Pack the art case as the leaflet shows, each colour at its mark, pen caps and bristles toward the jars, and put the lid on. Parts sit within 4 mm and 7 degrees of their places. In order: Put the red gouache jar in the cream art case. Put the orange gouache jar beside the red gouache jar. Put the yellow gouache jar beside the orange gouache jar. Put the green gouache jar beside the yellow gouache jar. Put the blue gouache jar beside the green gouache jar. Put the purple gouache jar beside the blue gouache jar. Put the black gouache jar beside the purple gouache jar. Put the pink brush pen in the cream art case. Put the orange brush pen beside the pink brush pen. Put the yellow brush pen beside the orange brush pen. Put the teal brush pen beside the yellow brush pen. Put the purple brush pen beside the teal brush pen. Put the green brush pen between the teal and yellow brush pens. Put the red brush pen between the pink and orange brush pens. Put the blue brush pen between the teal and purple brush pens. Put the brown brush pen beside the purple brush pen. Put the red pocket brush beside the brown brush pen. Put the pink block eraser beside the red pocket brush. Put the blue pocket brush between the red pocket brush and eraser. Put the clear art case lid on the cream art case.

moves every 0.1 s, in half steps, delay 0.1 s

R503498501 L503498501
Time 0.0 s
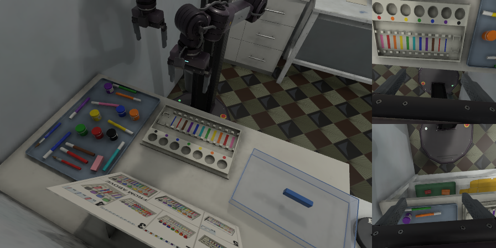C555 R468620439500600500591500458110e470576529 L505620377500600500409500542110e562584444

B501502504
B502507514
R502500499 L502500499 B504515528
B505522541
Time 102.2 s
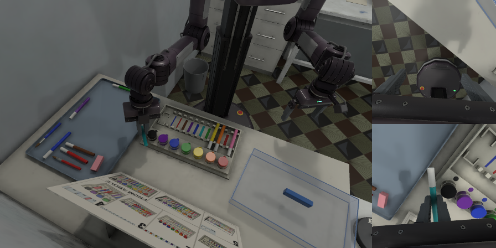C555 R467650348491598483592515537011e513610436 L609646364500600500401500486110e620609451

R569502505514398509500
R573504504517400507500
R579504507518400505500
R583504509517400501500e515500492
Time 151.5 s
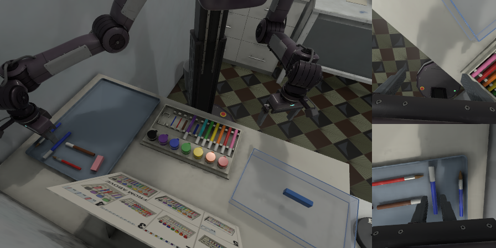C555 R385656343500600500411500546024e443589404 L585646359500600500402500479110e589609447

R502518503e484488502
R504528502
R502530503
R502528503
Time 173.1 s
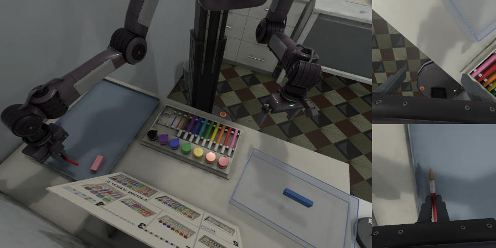C555 R400657326500600499539501592008e458595396 L585646359500600500402500479110e589609447

R578478536500498500500
R598490545500494500500
R612496550502486499500
R619500552502472499500e562532571
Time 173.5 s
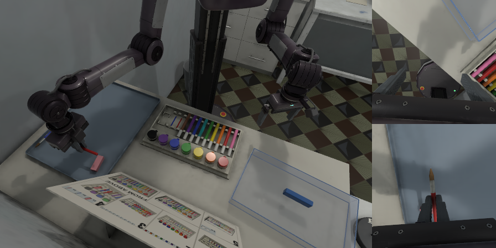C555 R418653334499600499536501593008e470604407 L585646359500600500402500479110e589609447

R618500551502458499500
R617500541502442499500
R619500529502430499500
R618500522500422500500
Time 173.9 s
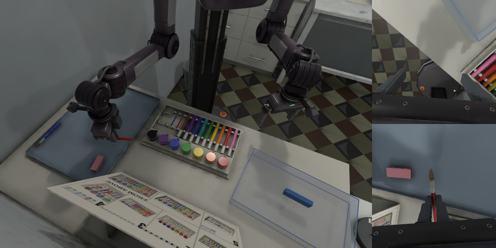C555 R444652344499600500500500600008e483610423 L585646359500600500402500479110e589609447

R617500521500420500500
R616500529500424497500
R616500542500428497500
R611500558500434500500
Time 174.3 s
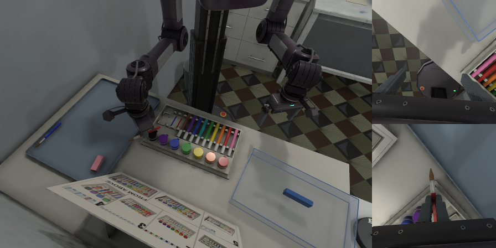C555 R470653349500600500445500583008e492610434 L585646359500600500402500479110e589609447

R602500570500438500500e506486579
R588500568500446497500e494484573
R572500560500456497500e493486559
R550502545502468499500
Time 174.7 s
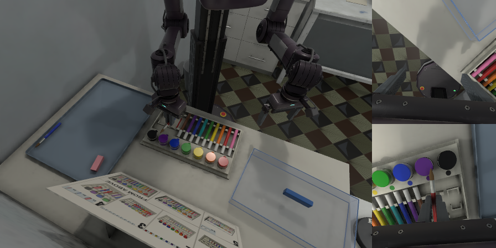C555 R491652363500600499414500551008e494607451 L585646360500600500402500479110e589609447

R530502530502480499500
R514500515
R505498504500498500500
R501500502
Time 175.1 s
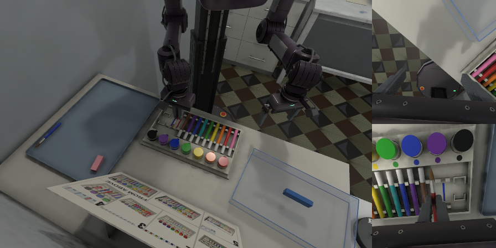C555 R497653368500600500408500540008e493605457 L585646359500600500402500479110e589609447

R500500503
hold
R498502501496500501500
R499508498492500503500
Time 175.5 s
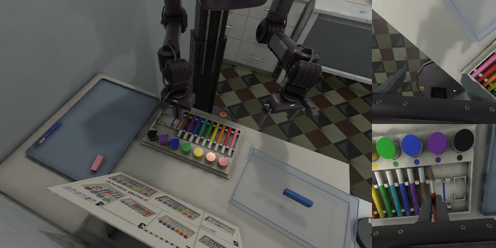C555 R497653368500600500408500540008e492605457 L585646359500600500402500479110e589609447

R499514498491500505500
R498520501490500503500
R500526503491498502500
R502526503494498502500
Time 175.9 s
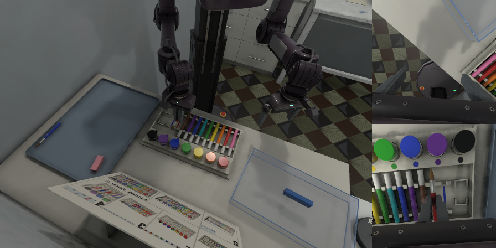C555 R496657368497600493408500540008e484605459 L585646359500600500402500479110e589609447

R502522506
R501516504502500499500
R502512503506502498500
R502510503508500497500
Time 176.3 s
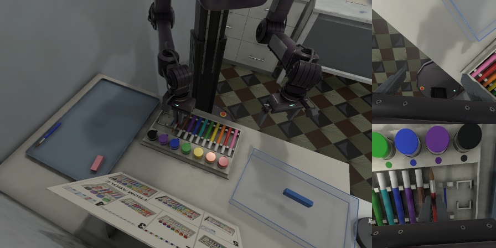C555 R496662368497600492408500539008e479604460 L585646359500600500402500479110e589609447

R501508502508500497500
R500506500508500497500
R500504500506500498500
R501502502504500499514
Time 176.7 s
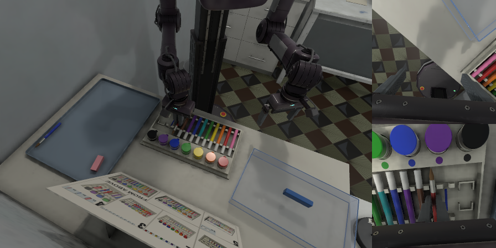C555 R497663368500600499408500539008e486605458 L585646359500600500402500479110e589609447

R500498500502500499505
hold
hold
hold
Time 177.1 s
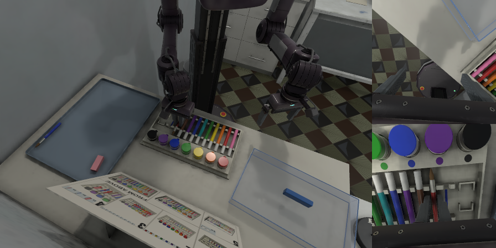C555 R497664368500600500408500540013e488606457 L585646359500600500402500479110e589609447

R500500503
R500498503
R500494503
R500486503
R501476502
R500468500500502500500
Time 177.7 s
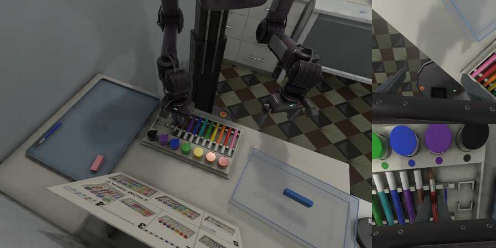C555 R496662368500600500408500540013e489606457 L585646359500600500402500479110e589609447

R488464491500508500500
R474464482500514500540
R451472467500526500540e512510463
R430484453500540500540e499514450
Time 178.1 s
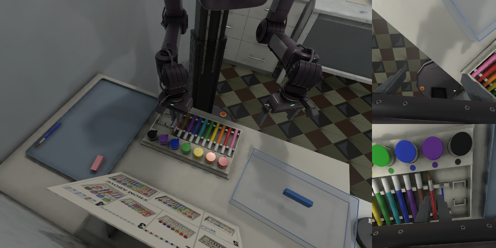C555 R494655366501600500411501545013e494606455 L585646359500600500402500479110e589609447

R409492444501550502540
R395496442500558503540
R388498450498564501535
R385498463498570501500
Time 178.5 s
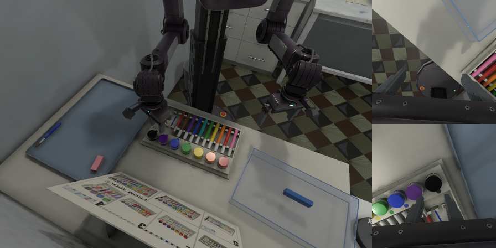C555 R475653354500600500433500574047e493609442 L585646359500600500402500479110e589609447

R389498475498576501500
R394498481500582503500
R405498475500578503500
R415498462498568501500
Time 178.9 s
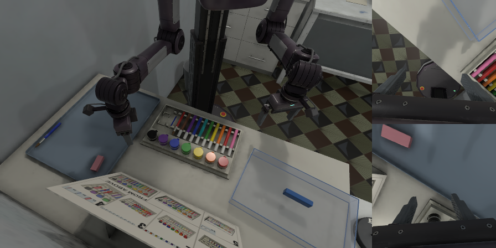C555 R450653347501600500484500599068e487610429 L585646359500600500402500479110e589609447

R426498441500548500500
R436500423501528502500
R447502425500512503500
R462506438
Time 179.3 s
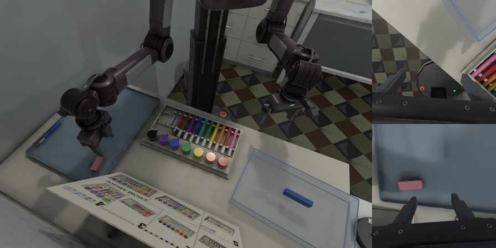C555 R433653334501600500523499597068e477607413 L585646359500600500402500479110e589609447

R479506463
R492504483
R499502496
hold
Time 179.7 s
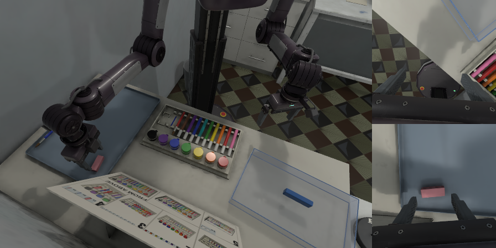C555 R427655325500600500524500597068e472603404 L585646359500600500402500479110e589609447

hold
hold
R501502502
R500508503
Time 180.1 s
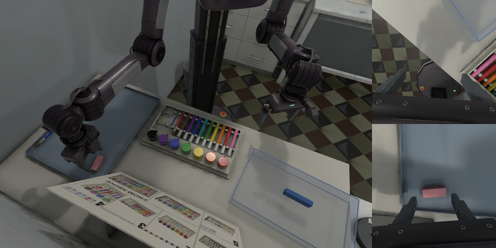C555 R427655324500600500524500597068e472603404 L585646359500600500402500479110e589609447

R500516503
R500522503
R500526503
R501526504
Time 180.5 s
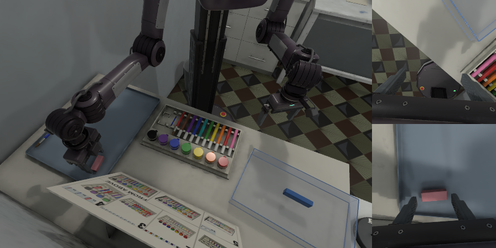C555 R426660324500600500524500597068e472603403 L585646359500600500402500479110e589609447

R502518503
R501510502500500500460
R501504502500500500460
R501500502500500500460
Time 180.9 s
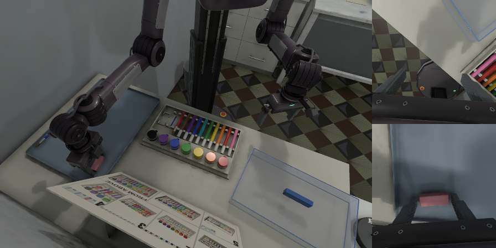C555 R426664324500600500524500597068e472603403 L585646359500600500402500479110e589609447

hold
R502496503498500501460
R502496503498500501490
R501496502500500500490
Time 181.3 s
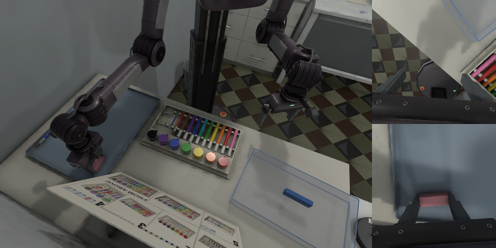C555 R427664325500600500524500597055e472603403 L585646359500600500402500479110e589609447

R500492503500500500490
R500484503
R502474503
R502464503
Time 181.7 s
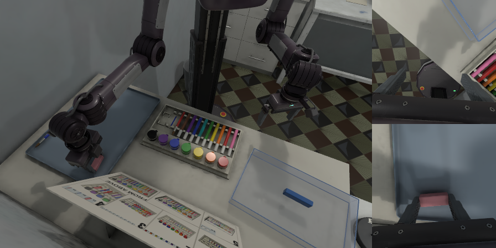C555 R426662325500600500524500597055e472603404 L585646359500600500402500479110e589609447

R509456508
R519454518500502500500
R536464533500504500500
R552476548502504499500
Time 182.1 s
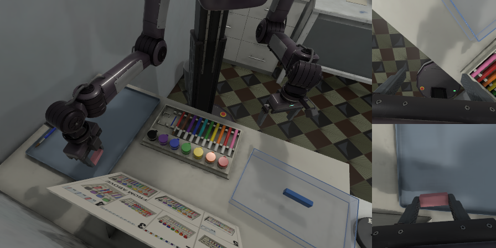C555 R429653327499600499525501597055e473604406 L585646359500600500402500479110e589609447

R571486562502506499500
R585494571500508500500
R593498575500508500500
R593498575502508499500e527508588
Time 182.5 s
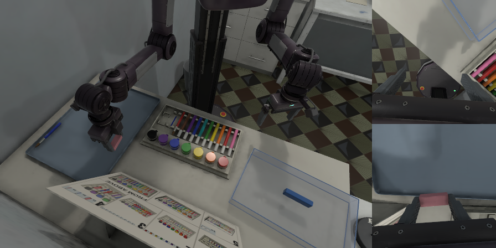C555 R446651341499600499530501595055e481609421 L585646359500600500402500479110e589609447

R592500576502508499500e519500589
R590500577502508499500e517492593
R588500581502508499500e511486595
R582500583500508500500e502480594
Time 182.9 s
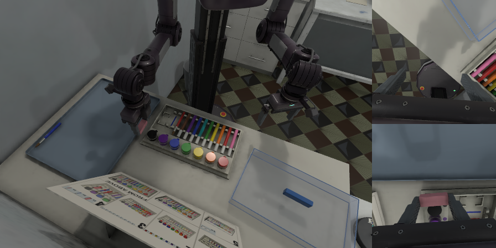C555 R466651357499600500536500593055e486609442 L585646359500600500402500479110e589609447

R572500576499506498500e495476585
R557500564500504497500e489474567
R538500546e489480544
R524500527e492488526
